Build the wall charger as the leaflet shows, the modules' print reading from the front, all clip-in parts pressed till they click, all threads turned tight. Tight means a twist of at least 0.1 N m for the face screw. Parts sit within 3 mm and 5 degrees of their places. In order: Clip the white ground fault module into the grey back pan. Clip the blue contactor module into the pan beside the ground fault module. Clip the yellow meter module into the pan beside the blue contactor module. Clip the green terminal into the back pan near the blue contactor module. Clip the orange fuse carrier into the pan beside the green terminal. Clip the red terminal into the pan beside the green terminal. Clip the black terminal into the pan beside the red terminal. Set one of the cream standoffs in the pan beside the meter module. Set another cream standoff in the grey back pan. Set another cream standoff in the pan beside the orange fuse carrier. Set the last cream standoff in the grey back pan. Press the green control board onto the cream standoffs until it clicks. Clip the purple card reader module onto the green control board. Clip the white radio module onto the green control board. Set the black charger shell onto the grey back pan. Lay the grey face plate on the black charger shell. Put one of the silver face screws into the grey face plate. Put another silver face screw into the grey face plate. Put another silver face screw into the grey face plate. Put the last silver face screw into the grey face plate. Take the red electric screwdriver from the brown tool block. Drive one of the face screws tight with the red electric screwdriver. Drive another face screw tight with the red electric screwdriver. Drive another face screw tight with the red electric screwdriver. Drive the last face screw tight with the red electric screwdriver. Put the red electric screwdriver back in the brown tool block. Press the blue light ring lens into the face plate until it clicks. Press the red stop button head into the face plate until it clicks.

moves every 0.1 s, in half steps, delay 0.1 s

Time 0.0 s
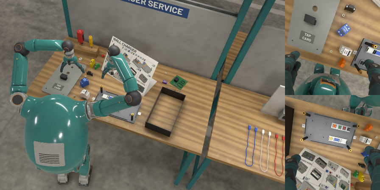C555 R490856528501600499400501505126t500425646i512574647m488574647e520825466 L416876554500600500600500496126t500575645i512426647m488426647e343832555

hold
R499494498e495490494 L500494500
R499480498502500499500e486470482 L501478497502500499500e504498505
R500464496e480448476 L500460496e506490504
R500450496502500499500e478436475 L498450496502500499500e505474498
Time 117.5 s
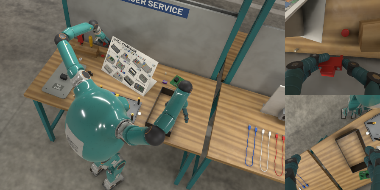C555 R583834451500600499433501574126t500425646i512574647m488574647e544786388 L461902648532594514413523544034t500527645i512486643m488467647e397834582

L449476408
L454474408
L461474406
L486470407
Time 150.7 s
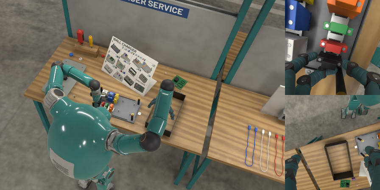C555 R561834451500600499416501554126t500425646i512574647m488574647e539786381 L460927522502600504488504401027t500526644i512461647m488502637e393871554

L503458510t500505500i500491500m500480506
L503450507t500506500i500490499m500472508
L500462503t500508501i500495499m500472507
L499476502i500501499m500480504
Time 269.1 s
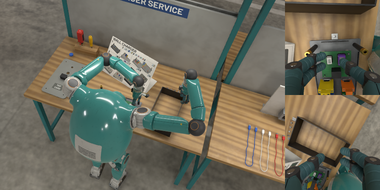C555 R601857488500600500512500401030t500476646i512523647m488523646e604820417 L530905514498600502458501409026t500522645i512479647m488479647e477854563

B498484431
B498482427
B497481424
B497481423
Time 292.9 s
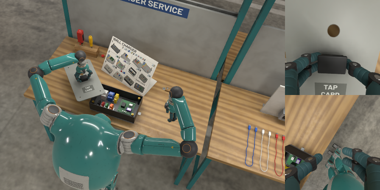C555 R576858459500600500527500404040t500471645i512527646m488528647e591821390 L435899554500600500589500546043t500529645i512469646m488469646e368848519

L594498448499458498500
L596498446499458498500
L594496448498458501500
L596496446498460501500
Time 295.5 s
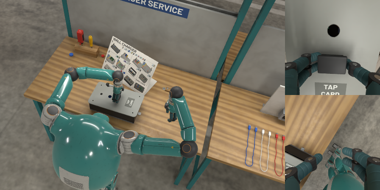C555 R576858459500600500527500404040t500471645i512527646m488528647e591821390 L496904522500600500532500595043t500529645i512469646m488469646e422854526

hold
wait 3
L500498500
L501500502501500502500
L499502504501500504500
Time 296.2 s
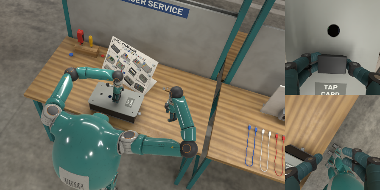C555 R576858459500600500527500404040t500471645i512527646m488528647e591821390 L496904522500600500532500595043t500529645i512469646m488469646e422854526

L500504506
L500504506501500504500
L501504504
L501502502501500502500
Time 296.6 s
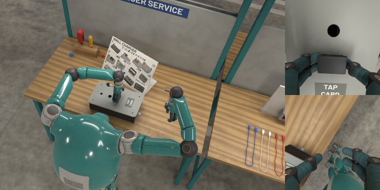C555 R576858459500600500527500404040t500471645i512527646m488528647e591821390 L495906523498600500531500595043t500529645i512469646m488469646e423854526

L500504500
L500506500501500502500
L500508500
L500506500
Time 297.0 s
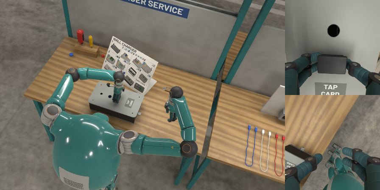C555 R576858459500600500527500404040t500471645i512527646m488528647e591821390 L496907523496600501531500595043t500529645i512469646m488469646e424854526

L500506500
L500506500
hold
hold
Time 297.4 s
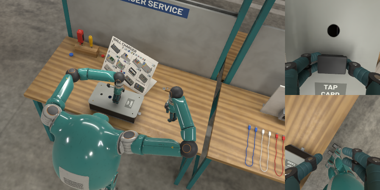C555 R576857459500600500527500404040t500471645i512527646m488528647e591821389 L496909523496600501531500595043t500529644i512469646m488469646e424855526

L500498500
hold
hold
hold
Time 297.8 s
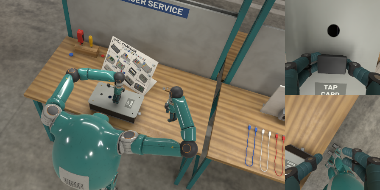C555 R576858459500600500527500404040t500471645i512527646m488528647e591821390 L496909523496600501531501595043t500529644i512469646m488469646e424855526

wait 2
L500500500t500476492i500520495m500520495
L499500498t500501500i500501500m500501500
Lt500501500i500499500m500499500
Lt500502500i500497500m500497500
Lt500502500i500496500m500496500
Lt500502500
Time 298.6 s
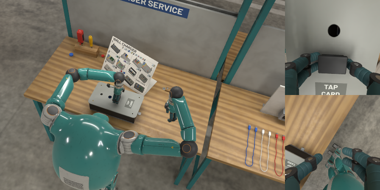C555 R576858459500600500527500404040t500471645i512527646m488528647e591821390 L496909523496600501531500595048t500533645i512467647m488467646e424855526

Lt500502500m500498500
L500500500
Lt500502500
L500500500
L500494500
L500482500t500501501
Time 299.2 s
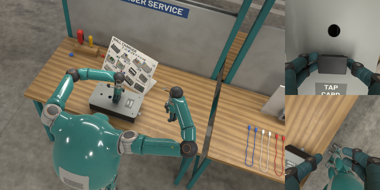C555 R576858459500600500527500404040t500471645i512527646m488528647e591821390 L496909523496600501532500595054t500536645i512465647m488465646e424855526

L500470500t500501501
L500460500
L500464500
L500474500
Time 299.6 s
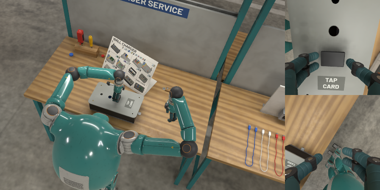C555 R576858459500600500527500404040t500471645i512527646m488528647e591821390 L496902523496600501531500595055t500537646i512465647m488465646e424852526

L500484500
hold
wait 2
Rt500498501i500503501m500502501
Rt500487504i500514504m500513503
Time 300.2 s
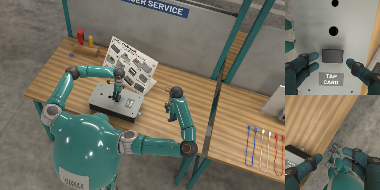C555 R576858459500600500527500404040t500471645i512528646m488528647e591821390 L496899523496600501531500595055t500537646i512465647m488465646e424850526

Rt500474504i500529504m500529503
Rt500464501i500539500m500540500
Rt500468497i500533496m500533497
Rt500477496i500521496m500521496
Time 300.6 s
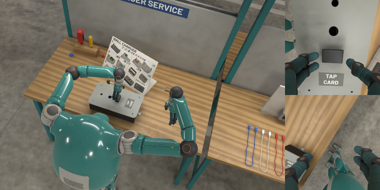C555 R576858459500600500527500404101t500441650i512559650m488560650e591821390 L496899523496600501531500595055t500537646i512465647m488465646e424850526

hold
hold
Rt500499499
R506508504t500508500i500491500m500492500 L489496499
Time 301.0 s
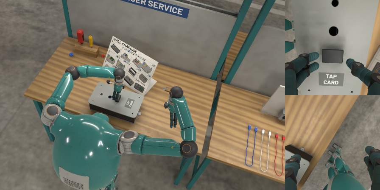C555 R576858459500600500527500404126t500425646i512574647m488574647e591821390 L496899523496600501531500595055t500537646i512465647m488465646e424850526

R515520512500504500500t500512500i500488500m500488500 L475490500
R527540525500508500500t500511500i500489500m500489500 L452482501500504500500
R540560539500512500500t500509499i500490499m500489499 L429474501500508500500e427468509
R549574547500516500500t500506499i500489499m500489499 L413468499499510498500e411458506
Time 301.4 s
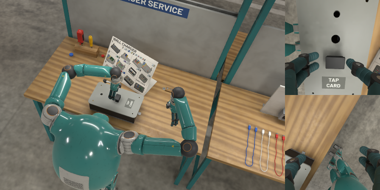C555 R581864463500600500523500403108t500437646i512562647m488562647e592822391 L488896523496600501534500594055t500537646i512465647m488465646e419849527

R554578548502520499500t500505500i500489500m500489500 L406464497497512499500
R556580547501522497500t500506500i500488500m500488500 L405464498498514501500
R556580549499524498500t500507500i500487496m500487495 L405464500500516500500
R554578549500526500500t500508500i500488493m500488492 L405464500500516500500
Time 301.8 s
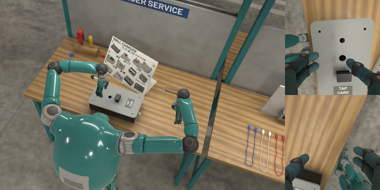C555 R593881474500600500508500400087t500444646i512548647m488548646e595827398 L467888523498600501543500590055t500537646i512465647m488465646e398842527

R554578549502526499500t500509500i500487486m500487485 L403464499498516501500
R554580549501526497500t500509498i500488487m500488488 L403464499498518501500
R554580549501526497500t500509494i500489491m500489492 L405464500498518501500
R554578549501524497500t500509490i500490496m500490497 L405464500498518501500
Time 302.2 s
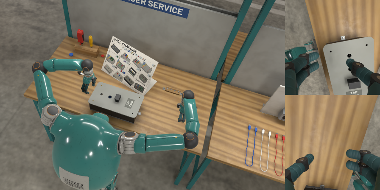C555 R605899485500600500488500401059t500454645i512531633m488531632e598837409 L446880522499600501554500584055t500537646i512464647m488465646e377838522

R554578549502522499500t500510487i500490499m500488499 L405464500500518500500
R551576544500518500500t500511489i500495500m500495500 L405464498500518500500
R545566540499514498500t500510493i500495500m500495500 L405464498498516501500
R536550532501510497500t500508497i500495500m500497500 L405466500498516501500
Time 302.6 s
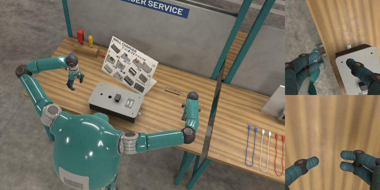C555 R616916495499600499473499404036t500468631i512522631m488521631e598848422 L425872521499600501565500576055t500537646i512464647m488465646e357833509

R525532523502506499500t500506499i500496500 L405464500500516500500
R513518513t500505500m500498500 L405464500500514500500
R504506505501502497500t500507500 L405464500498514501500
L411468500498512501500
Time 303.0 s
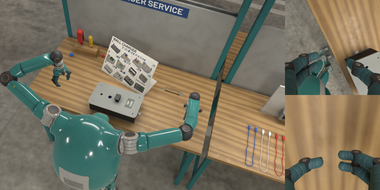C555 R621922499500600500469500405025t500475629i512518631m488518630e597854429 L404864521500600500573500568055t500537646i512464647m488465646e341827491

R500500500500500500500t500505500 L422472499500508500500
Rt500502499i500497499m500497499 L441478499500506500500
Rt500502500i500499500m500499500 L462484500
Rt500503499i500497499m500497499 L479492501501502502500
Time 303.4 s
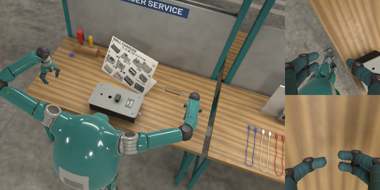C555 R621923499500600500469500405019t500481629i512517630m488517630e597854429 L388858520501600500577500564055t500537646i512464647m488465646e335821474

Rt500501500i500501500m500501500 L492498501
L498500501
Rt500499501m500502501
hold
B503500505
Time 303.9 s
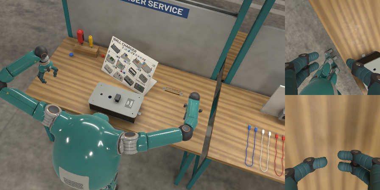C555 R621922499500600500469500405018t500482629i512517630m488517630e597854429 L386858521500600500578500563055t500537646i512464647m488465646e334820472

B513499518
B526497536
B537496551
B543496558
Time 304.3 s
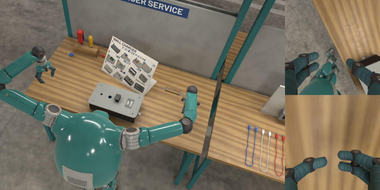C555 R617922518500600501476501403019t500482630i512517630m488517631e598854442 L382857521500600501572500569055t500537646i512464647m488465646e334820470

B543497558
B537497552
B527498539
B514499521
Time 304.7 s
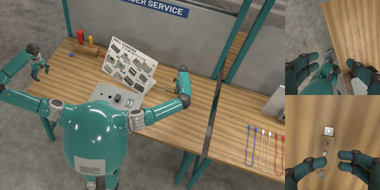C555 R605923560500600500493500400019t500482630i512517630m488517631e599854483 L373858525500600500560500580055t500537646i512464647m488465646e334820464

hold
hold
hold
hold
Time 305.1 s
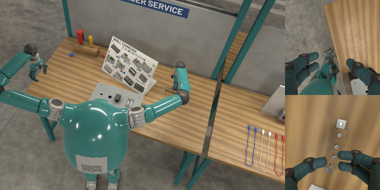C555 R603922564500600500495500400019t500482630i512517630m488517631e598854491 L371857523500600500558500581055t500537646i512464647m488465646e334820463

hold
hold
hold
hold
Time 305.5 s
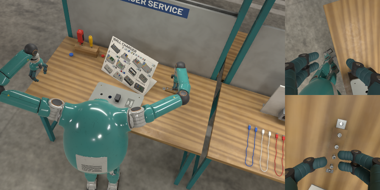C555 R603923565500600500495500400019t500482630i512517630m488517631e598854491 L371858524500600500558500581055t500537646i512464647m488465646e334820463

hold
R500502500
R504512492
R505524484
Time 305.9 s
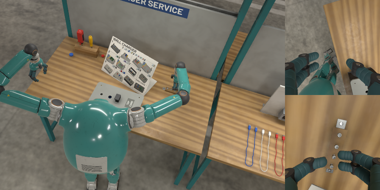C555 R603923564500600500495500400019t500482630i512517630m488517631e598854491 L371858524500600500558500581055t500537646i512464647m488465646e334820463

R505540486
R502550492
R500544498500498500500
R500528500
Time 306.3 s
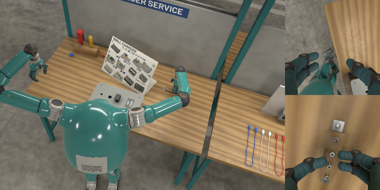C555 R604932562500600500495500400019t500482630i512517630m488517631e599857489 L371858524500600500558500581055t500537646i512464647m488465646e334820463

R500514500
hold
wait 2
Rt500506500i500495500m500495500
hold
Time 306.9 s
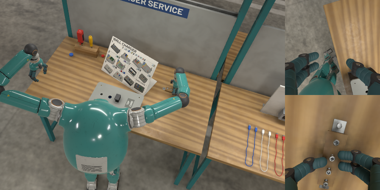C555 R604934562500600500496500400019t500482630i512517630m488517631e599859489 L371858524500600500558500581055t500537646i512464647m488465646e334820463

Rm500495500
Rt500503500i500495500m500495500
Rt500498500i500500501m500499500
Rt500500499i500499500m500499499
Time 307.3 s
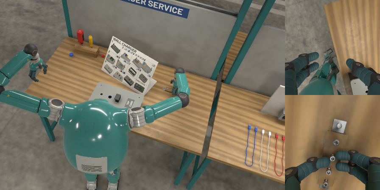C555 R604934562500600500496500400008t500487630i512512630m488512631e599859489 L371858524500600500558500581055t500537646i512464647m488465646e334820463

hold
hold
Ri500499500m500499500
hold
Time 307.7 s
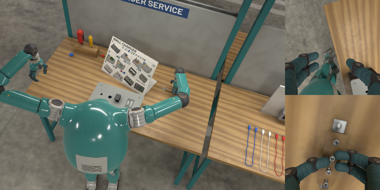C555 R604934562500600500496500400007t500487629i512511630m488511630e599859489 L371858524500600500558500581055t500537646i512464647m488465646e334820463

hold
Rt500501500
hold
hold
